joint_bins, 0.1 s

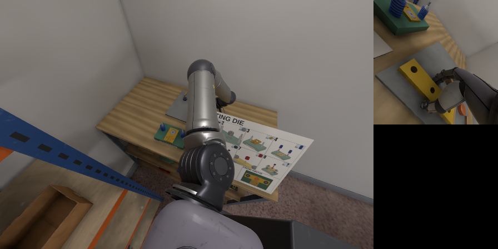R joints 122 61 -66 85 -88 69 35, 159 -583 24, -1 0 -100, 100 -4 -1, 49, tips 12 8 104, 20 70 105, 5 70 105, -8 34 55. Torso joints 837. Base. Head -67 55. Camera 77 -69 649, 22 -52 -82, -92 -39 0

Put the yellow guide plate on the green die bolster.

128 128 128 128 128 128 128 120 128 128 128 128 128 128 128 128 128 128 128 128 128 128 128 128 128 128
